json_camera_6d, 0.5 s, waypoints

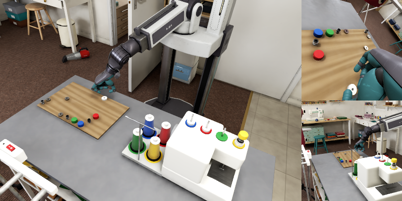R -238 -38 1109, 8 76 65, -100 8 2, 23, tips 17 19 106, 17 77 105, 7 36 86, -9 31 78, -18 32 70. Base. Camera 798, 6 -76 -65
{"arm": {"position": [-0.238, -0.038, 1.109], "rotation": [0.033, 0.645, -0.764, -0.997, 0.079, 0.023], "gripper": 0.023, "thumb": [0.017, 0.019, 0.106], "index": [0.017, 0.077, 0.105], "middle": [0.007, 0.036, 0.086], "ring": [-0.009, 0.031, 0.078], "little": [-0.018, 0.032, 0.070]}, "base": [0.000, 0.000, 0.000]}

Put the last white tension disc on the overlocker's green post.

{"arm": {"position": [-0.260, -0.033, 1.181], "rotation": [-0.041, 0.643, -0.765, -0.997, 0.025, 0.074], "gripper": 0.022, "thumb": [0.016, 0.019, 0.106], "index": [0.017, 0.077, 0.105], "middle": [0.007, 0.036, 0.086], "ring": [-0.009, 0.031, 0.077], "little": [-0.017, 0.032, 0.070]}, "base": [0.000, 0.000, 0.000]}
